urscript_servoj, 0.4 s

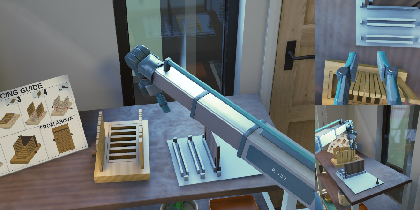R joints 52 101 172 158 -19 -111 116, 445 -622 214, -36 -4 -93, -11 99 0, 34. Torso joints 649. Base. Camera 591 770 1208, -7 -81 -58, -99 12 -4
servoj([0.9092, 1.7579, 0.172, 0.158, -0.3370, -1.9405, 2.0327])
rq_move(166)
set_torso([0.649])
set_base([0.000, 0.000, 0.0000])

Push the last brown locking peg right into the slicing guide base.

servoj([1.0523, 1.7742, 0.132, 0.119, -0.3958, -1.8840, 1.7931])
